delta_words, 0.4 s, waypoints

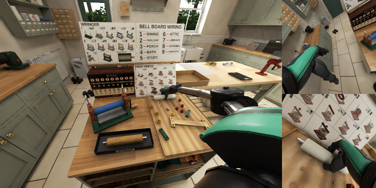R 224 541 694, -3 99 14, -15 -15 98, 42, tips 15 18 125, 23 74 125, 6 75 125, -10 41 66, -21 39 60. L -494 67 101, 0 100 0, 49 0 -87, 96, tips 15 12 123, 21 -106 124, 4 -106 125, -13 -107 122, -28 -104 102. Base. Head -29 35. Camera 572, 1 59 81, 100 -1 0

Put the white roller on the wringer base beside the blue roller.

R near 1 tipaway 0 close 19t502530492i499484497m500484495r500500496l501500496 L right 0 B500500500
